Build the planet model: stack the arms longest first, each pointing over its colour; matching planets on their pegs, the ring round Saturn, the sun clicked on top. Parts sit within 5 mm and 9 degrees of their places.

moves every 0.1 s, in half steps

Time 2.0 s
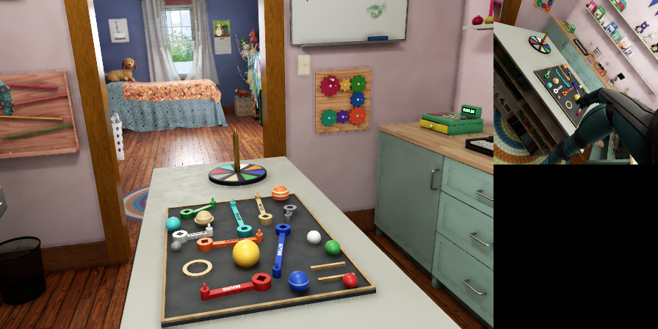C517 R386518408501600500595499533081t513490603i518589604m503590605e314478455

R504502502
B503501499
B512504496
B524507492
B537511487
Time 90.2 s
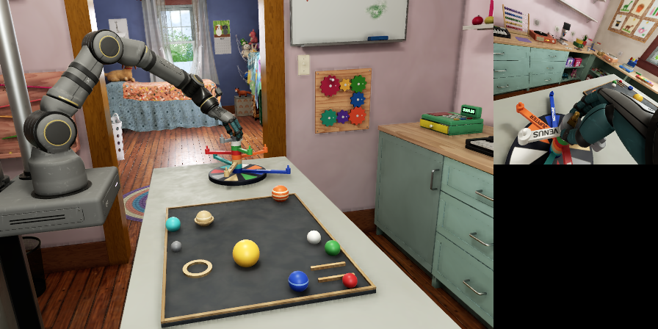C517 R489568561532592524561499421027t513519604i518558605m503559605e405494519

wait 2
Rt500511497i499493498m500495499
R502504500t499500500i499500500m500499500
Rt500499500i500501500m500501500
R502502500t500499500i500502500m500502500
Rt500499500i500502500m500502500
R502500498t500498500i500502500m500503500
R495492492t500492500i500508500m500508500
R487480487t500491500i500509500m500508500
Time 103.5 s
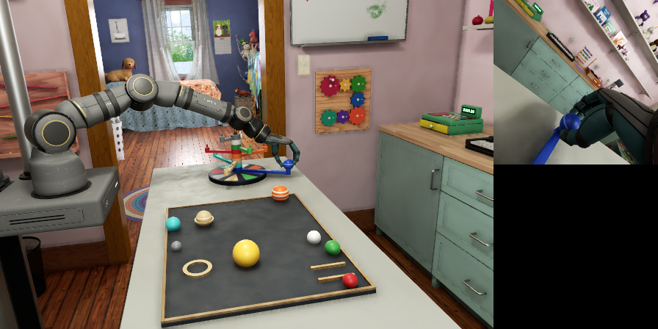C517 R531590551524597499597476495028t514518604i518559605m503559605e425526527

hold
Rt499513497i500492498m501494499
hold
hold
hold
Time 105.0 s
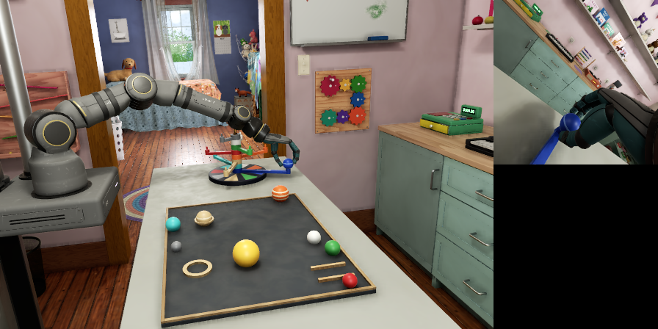C517 R531590551526597498597474496032t513516605i518561606m504561606e424525527

R504490498t500492500i500509500m500509500
R504474498t500494500i500507500m500507500
R504454498m500505499
R500438494i499502500
R486438481502502498500
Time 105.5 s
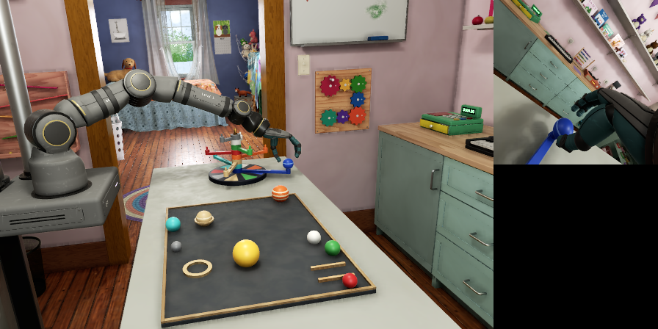C517 R531585551526597498597474496047t513509605i518569606m503569606e423522527

R470448458504500496500
R444464426508496495500t499500500
R421480398510488497500
R403496374510476499500
R392510362510466503500
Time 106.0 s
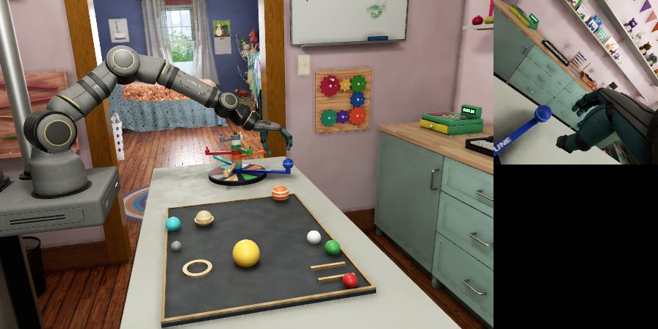C517 R523576541528596502596472497048t513509604i517569606m503570605e415504522

R388516359508456505500
R386516361506450505500e467410322
R387510365505446508500e458432337
R385510367501442510500
R385516365499440514500
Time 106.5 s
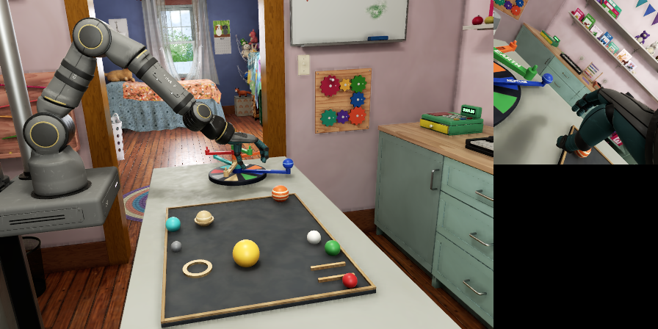C517 R500578513523596515593473525048t512509604i517569606m503570605e409488493

R382520361493440517500
R382522359490438519500
R382524357486436519500
R382522357479434518500
R384524355477434516500
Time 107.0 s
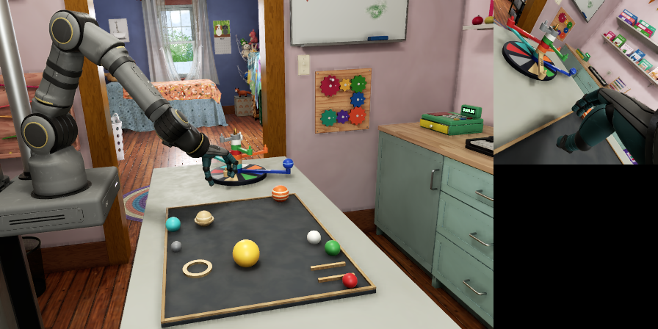C517 R478581488509598515577484561048t512509604i517569606m503570605e404485481

R386524357475440512500
R388526359477448510500
R399528374479460508500
R415532393484472505500
R441534423488484503500
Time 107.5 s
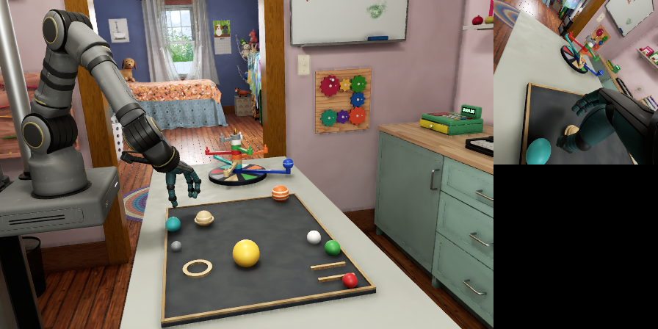C517 R457584465500600503554497584048t512509604i517569606m503570605e403486475

R466534449
R484526471
hold
hold
hold
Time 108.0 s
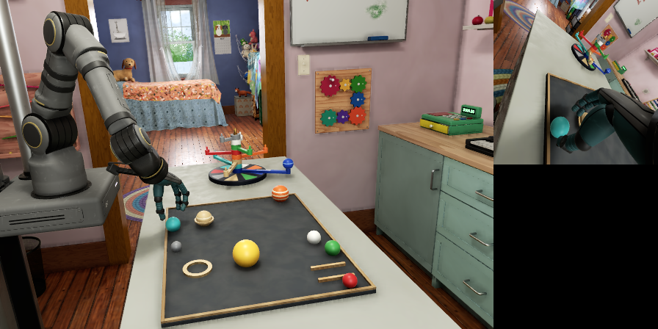C517 R452588458500600500551500586048t512509604i517569606m503570605e404487473

hold
hold
R502508500
R502516500
R502530500
R502540498
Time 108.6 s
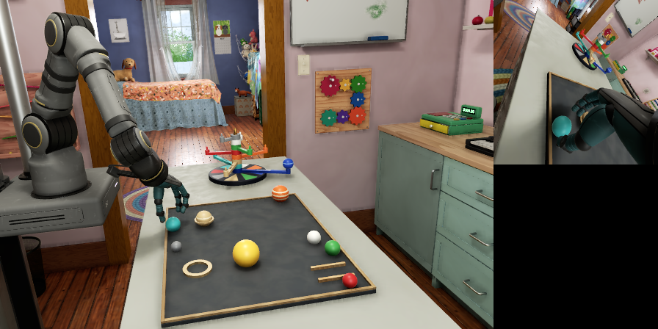C517 R452591458500600500551500586048t512509604i517569606m503570605e405488472

R502542498
R502534498502500500500
R502524498
hold
hold
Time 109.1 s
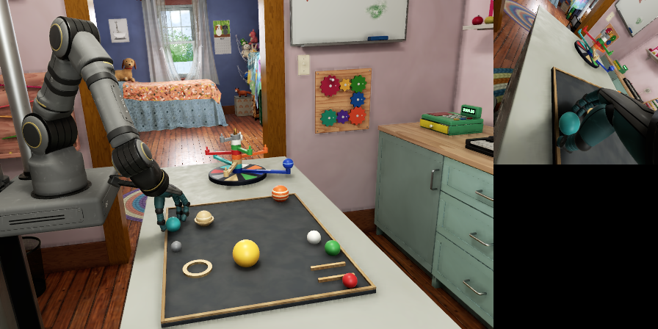C517 R452596458500600500551500586048t512509604i517569606m503570605e408490470

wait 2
Rt500503500i500498500m500497500
Rt500509500i500492500m500492500
Rt500512500i500489500m500488500
Rt500511500i500488500m500488500
Rt500511500i500493500m500489500
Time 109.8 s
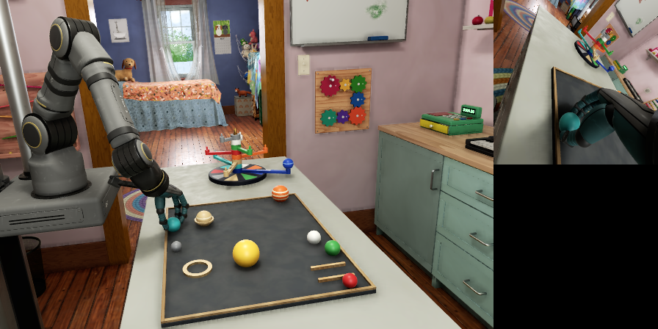C517 R452596458500600500551500586030t512517605i517561606m503560606e408490470

Rt501503499i500496499m500500499
Rt501511497i500492497m500498498
Rt502519494i500487496m500495497
R502502498t502521494i500486496
R502492498t502521494i499485496m501493498
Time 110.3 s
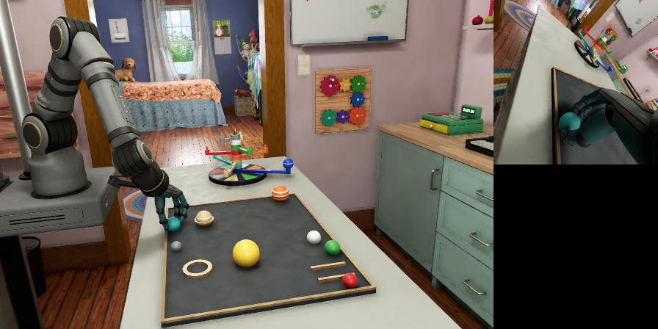C517 R452596458500600500551500586028t513519604i518559605m503559605e408490470

R504476502
R513454517502494506500
R525434538505488512500m500493498
R544422571510480519500
R561416603512474525500
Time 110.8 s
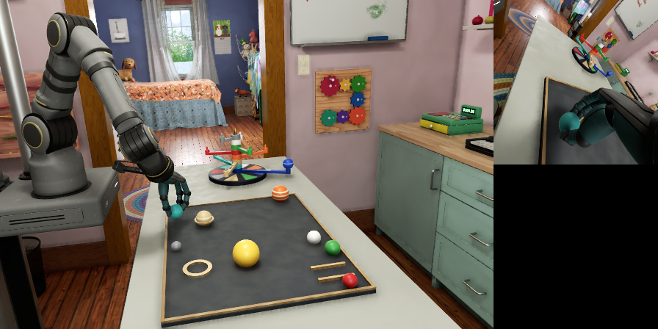C517 R454587463496600502547500588028t513519604i517559605m503559605e405488474

R569420629512470529500
R572426645513468531500
R567434655513470533500
R563438659511472533500
R556442662508474529500
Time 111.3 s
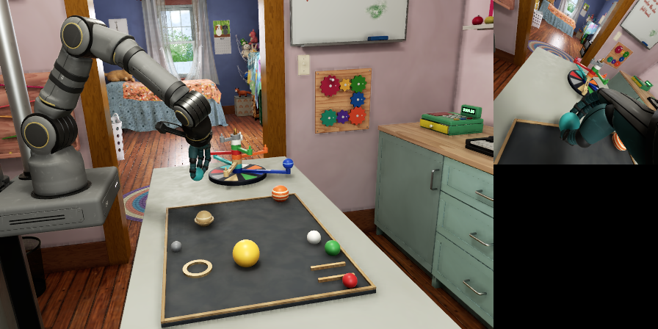C517 R466572489475597507529500596028t513519604i517559605m503559605e411489482

R550446664506478526500
R542448665505484518500
R536450668505492514500
R528452668502500506500
R520452669502506500500
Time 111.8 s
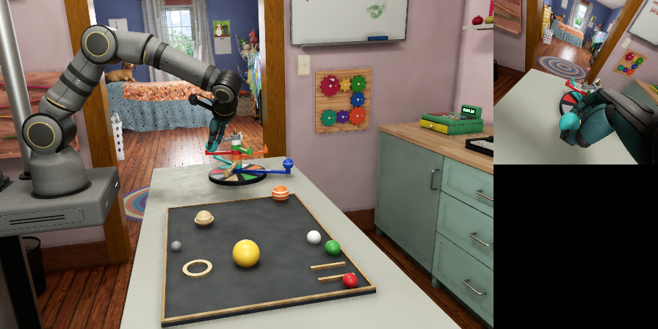C517 R474562520463593507519501598028t513519604i517559605m503559605e417494491

R510456670499514490500e474482544
R504458672499520484500
R494464675496526478500
R487470678494532474500
R479480678491536469500
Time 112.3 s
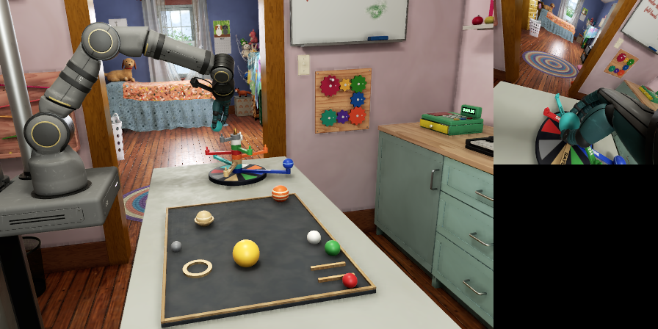C517 R475554552472596508531501595028t513519604i517559605m503559605e411491500

R473494679489538467500
R466516675487540467500
R462540668487538467500e443504587
R464574643488534471500e446518601
R467600613488528475500e449532607
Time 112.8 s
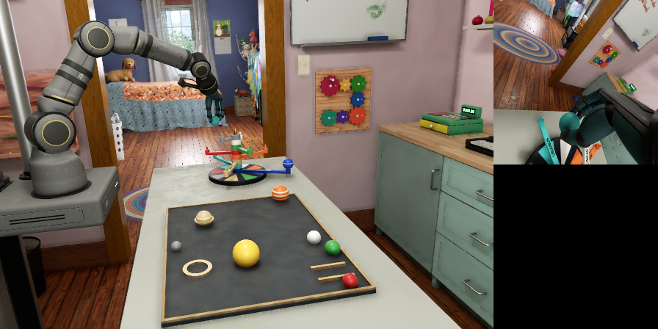C517 R469558584492600503553501585028t513519604i517559605m503559605e402490514

R478618572e462540595
R489622539e480542574
R499606514
R502580502
R504550498500502498500t501520494
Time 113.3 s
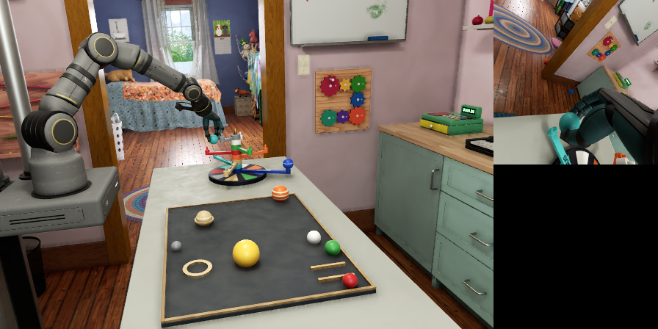C517 R467577594499600500560500580028t513519604i517559605m503559605e399496527

hold
hold
hold
hold
hold
R502508498
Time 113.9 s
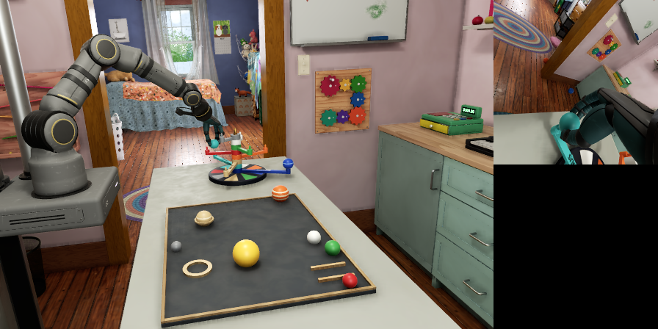C517 R467580594500600500560500580028t512519604i517559605m503559605e400497528

R504514498500500502500
R504516498
R504516496
R504514496
R502514498
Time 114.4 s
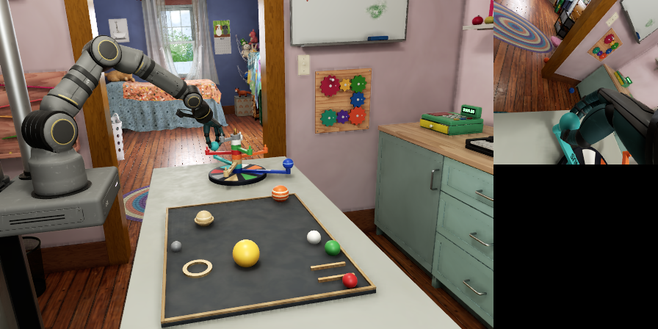C517 R467582593499600500560501580028t512519604i517559605m503559605e401498528

R502514498
R502516500
R502516498
R502516498
hold
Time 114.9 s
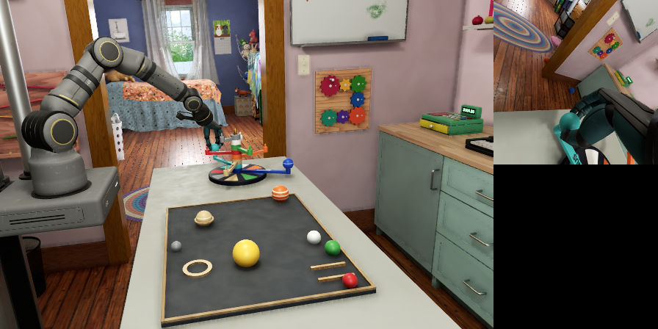C517 R467585594499600500560500580028t512519604i517559605m503559605e401499528

hold
hold
hold
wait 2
R502510500496500496500
R500516502492500495500
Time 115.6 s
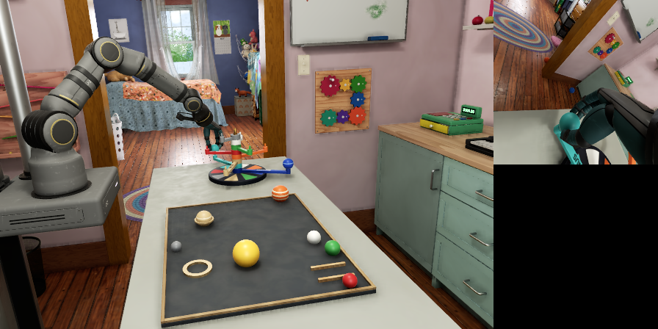C517 R467585594500600500560500580028t512519604i517559605m503559605e401499528

R498522502489500493500
R498524502487500493500
R500524500
R502526500
R502526498
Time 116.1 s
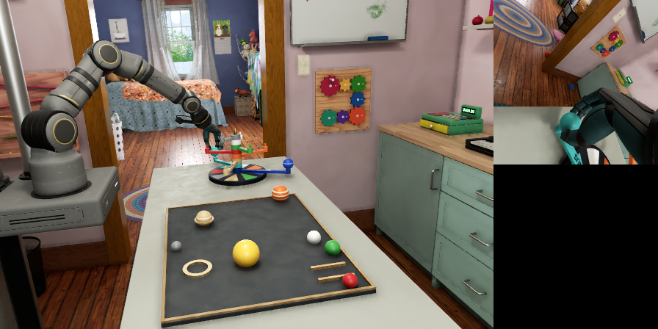C517 R467588594504600493560503580028t512519604i517559605m503559605e399501532

R502526496
hold
R502514496500500500500
R500504498
R500498498500500502500
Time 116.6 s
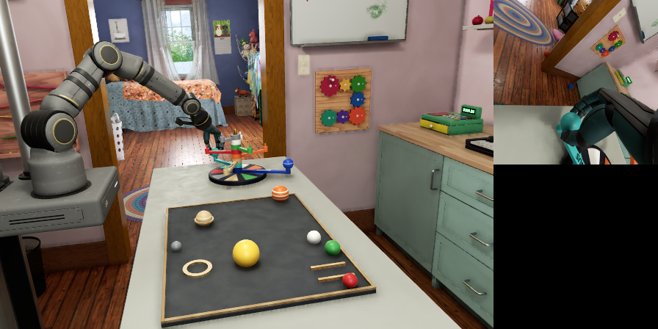C517 R467589594505600493560502580028t511519604i517559605m503559605e399502533

R500492496504500506500
R501486494509500509500
R503488494511500509500
R504490496
hold
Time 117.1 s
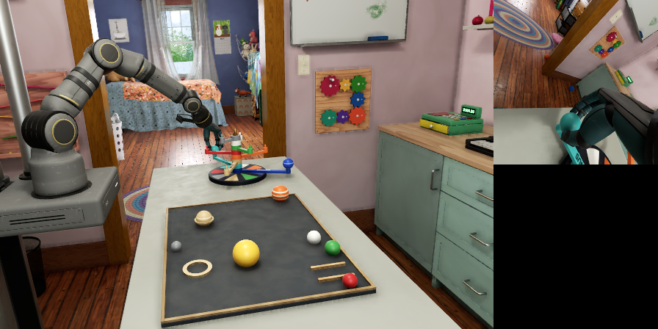C517 R467586594501600498560501580028t511518604i517559605m503559605e400500530

hold
hold
hold
Rt502511498i500493499m500496499
R502500498t500501500i500499500m500499500
Rt500499500i500501500m500501500
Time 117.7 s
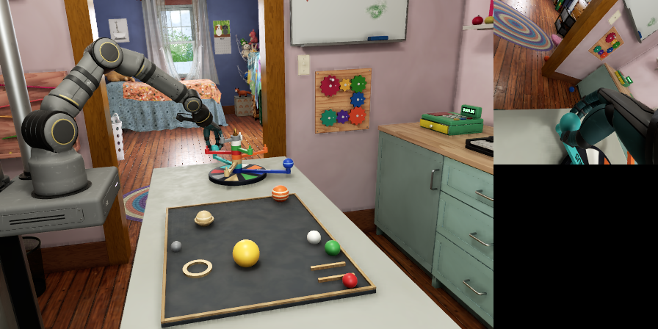C517 R467586594500600498560501580030t511517604i518560606m503559605e401500530

R502500498t500499500i500502500m500502500
R502500498t500499500i500502500m500503500
R502500498t500498500i500503500m500503500
R502488498t501492500i500508500m500508500
R502474498t501491500i500510500m500510500
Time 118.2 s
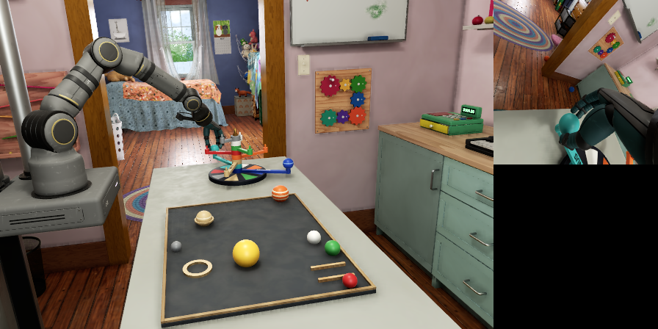C517 R467584594500600498560501580042t511512604i518566606m503566605e400499529

R502440498t501493500
R503410494t501496500
R510378477
R514364455e455456468
R523372418
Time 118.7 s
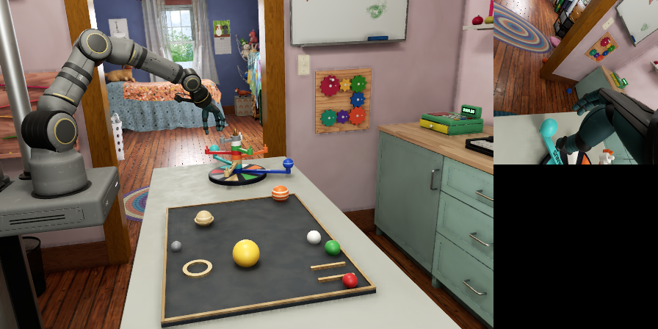C517 R468566590501600498560501580053t512506604i518572606m503572605e395494526

R528394383
R534430353500502500500
R534462333
R534490325500504502500
R531512319
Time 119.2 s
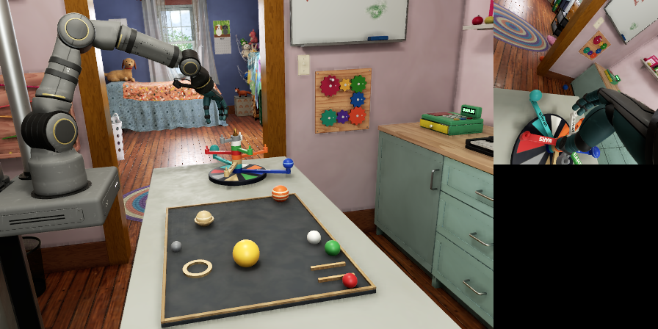C517 R473554563501600499561500579053t512506604i518572606m503572605e391485512

R525528319500504502500
R521540320
R517548322
R513554322500502500500
R510558325500504500500
